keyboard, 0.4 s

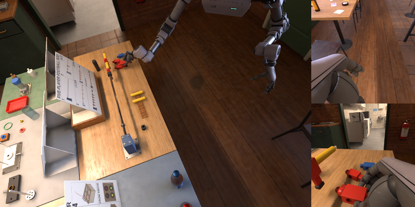R -356 955 1078, -60 78 -16, -25 0 97, 25, tips 15 27 124, 22 67 125, 5 67 125, -12 41 59, -27 38 54. L 571 958 750, -50 86 -8, -65 -31 70, 96, tips 15 12 123, 26 -105 124, 5 -106 125, -16 -106 122, -40 -102 103. Base. Camera 1873, -9 82 56, 99 11 0

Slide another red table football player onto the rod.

R> a61 r27 w68 k1 q2 j3 x15 thumb 0 -1 0 index 1 1 0 middle 0 1 0 ring 0 0 -1 little 0 0 -1
